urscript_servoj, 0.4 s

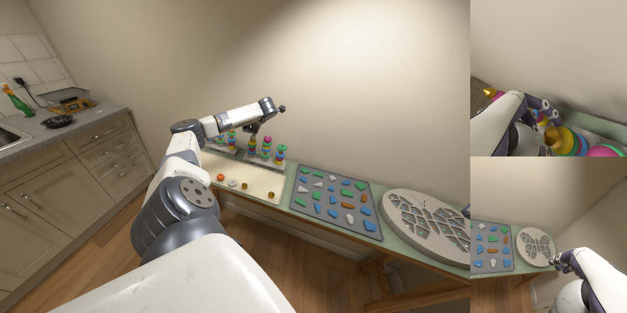R joints 116 15 -78 101 -98 101 -96, 477 31 424, 0 0 -100, 100 0 0, 96, tips 15 -12 123, 21 106 124, 4 106 125, -13 107 122, -28 104 102. L joints 46 74 -39 82 41 -96 88, 494 657 161, 0 0 -100, -2 -100 0, 8, tips -2 -30 124, 32 -62 125, 6 -45 70, -10 -42 62, -22 -40 57. Torso joints 688. Base. Head 63 40. Camera 89 76 610, 35 68 -64, 89 -46 0
servoj([2.0332, 0.2651, -1.3589, 1.7660, -1.7151, 1.7635, -1.6726]) # right
rq_move(0) # right
set_thumb([0.015, -0.012, 0.123]) # right
set_index([0.021, 0.106, 0.124]) # right
set_middle([0.004, 0.106, 0.125]) # right
set_ring([-0.013, 0.107, 0.122]) # right
set_little([-0.028, 0.104, 0.102]) # right
servoj([0.8054, 1.2892, -0.6874, 1.4371, 0.7090, -1.6739, 1.5319]) # left
rq_move(233) # left
set_thumb([-0.002, -0.030, 0.124]) # left
set_index([0.032, -0.062, 0.125]) # left
set_middle([0.006, -0.045, 0.070]) # left
set_ring([-0.010, -0.042, 0.062]) # left
set_little([-0.022, -0.040, 0.057]) # left
set_torso([0.688])
set_base([0.000, 0.000, 0.0000])
set_head([1.0937, 0.6941])

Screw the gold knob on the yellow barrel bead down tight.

rq_move(211) # left
set_thumb([0.016, -0.026, 0.124]) # left
set_index([0.016, -0.066, 0.125]) # left
set_middle([0.006, -0.045, 0.069]) # left
set_base([0.000, 0.000, -0.0001])
set_head([1.0924, 0.6933])
